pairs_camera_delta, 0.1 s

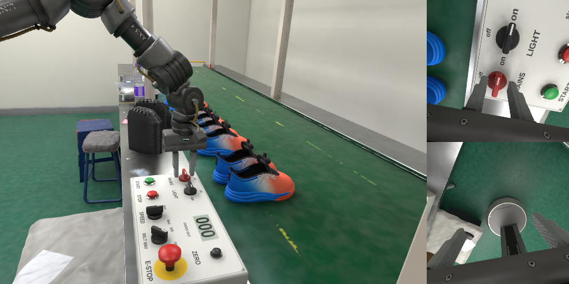R -313 19 74, -5 93 37, -47 31 -83, 110. L -82 83 811, -5 93 37, -96 6 -29, 33. Camera 1236, 5 -93 -37

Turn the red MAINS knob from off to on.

R: position x=+0 y=+0 z=+0 | L: position x=+0 y=-1 z=+0 rotation rx=+0.0 ry=-0.2 rz=-0.1 grip=+5
